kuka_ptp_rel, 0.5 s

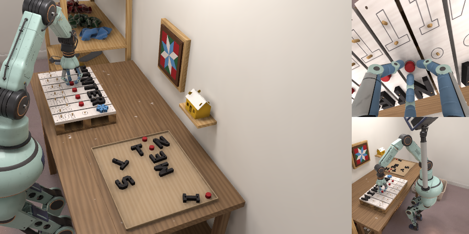R joints -53 29 101 -10 44 26, 288 402 99, 0 0 -100, 84 55 0, 32, tips 0 -24 147, 21 12 147, -21 12 147. Torso joints 246. Base. Camera -41 -1250 1077, 42 70 -58, 88 -46 9

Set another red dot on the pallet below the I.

PTP_REL {A1 5.01, A2 -7.18, A3 3.89, A4 1.16, A5 2.51, A6 -5.63}
